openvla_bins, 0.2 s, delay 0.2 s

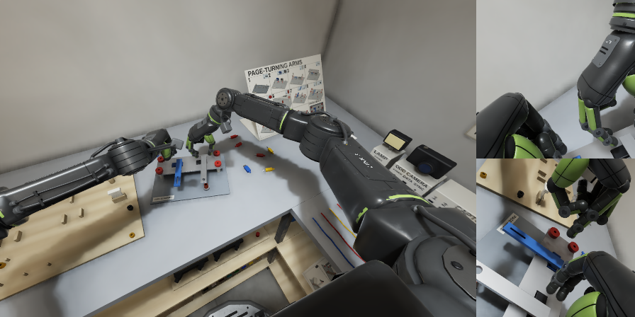R -128 -21 698, 0 70 72, -99 8 -8, 31, tips 15 24 125, 24 70 125, 6 70 125, -10 41 66, -21 39 60. L -214 -24 635, 16 38 91, 21 89 -41, 0, tips 21 -44 81, 17 -46 124, 6 -43 74, -10 -40 67, -22 -39 60. Base. Head -23 46. Camera 575, 0 -70 -72

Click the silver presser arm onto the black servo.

128 128 128 128 128 128 82 128 128 128 128 128 128 128 128 128 128 128 128 128 128 128 134 137 139 128 128 128 0 128 128 128 128 128 128 128 128 128 128 128 128 128 128 128 128 128 128 128 128
